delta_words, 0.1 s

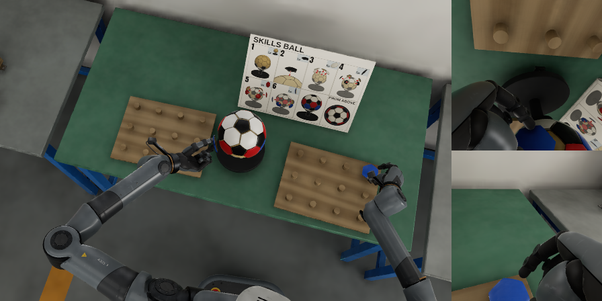R 518 1484 425, -27 91 32, 83 5 56, 24, tips 17 19 124, 26 74 125, 6 44 75, -13 40 67. L -48 1398 498, 84 -13 53, -25 -95 17, 20, tips 17 -21 123, 26 -71 125, 6 -44 66, -13 -42 59. Base. Camera 2334, 0 95 33, 100 0 0

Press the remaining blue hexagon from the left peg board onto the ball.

R left 2 down 8 away 7 ccw 1 open 1t500499500i500499500m500500500r500500500 L right 2 down 2 away 7 ccw 1 tipright 1 close 15t501494499i500506499m500500500r500500500
